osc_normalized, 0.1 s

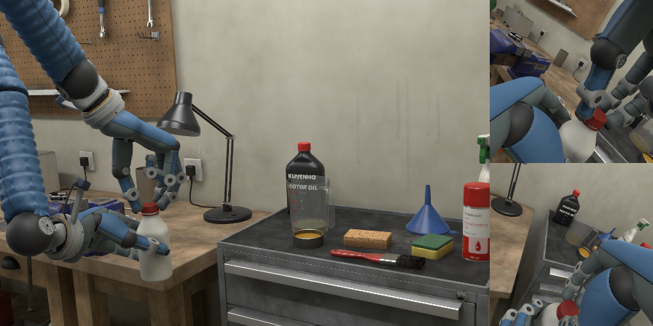R 655 -48 190, 0 2 -100, 92 -38 -1, 28, tips 27 48 198, 42 102 200, 11 101 199, -19 69 90. L 657 -47 91, 75 -46 -47, -53 -85 0, 63, tips 27 -29 198, 36 -117 200, 8 -118 200, -22 -113 194. Camera -217 -908 490, 81 55 -19, 55 -83 -6

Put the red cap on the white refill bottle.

[0.001, 0.000, -0.002, 0.001, 0.003, -0.115, 0.82, -0.011, -0.088, 0.031, 0.009, 0.045, 0.015, 0.002, 0.041, 0.015, 0.000, 0.000, 0.000, 0.000, 0.000, 0.000, 0.000, 0.000, 0.000, 0.37, 0.000, 0.000, 0.000, 0.000, 0.000, 0.000, 0.000, 0.000, 0.000, 0.000, 0.000, 0.000]
